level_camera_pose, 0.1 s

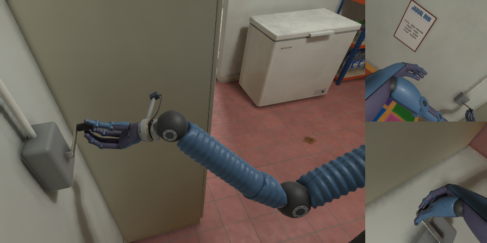R -269 444 470, -94 -35 -5, -35 92 18, 21, tips 14 22 145, 23 56 141, 5 60 141, -10 56 138. L 329 225 -64, -74 19 65, 66 -3 75, 116, tips 15 27 139, 23 -111 142, 6 -111 142, -11 -111 137. Camera 1662, -1 68 74, 100 2 0
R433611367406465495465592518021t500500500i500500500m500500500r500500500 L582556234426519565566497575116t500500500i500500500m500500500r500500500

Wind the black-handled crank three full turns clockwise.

R432613367406466494465592517006t505546493i497481490m500489495r500499500
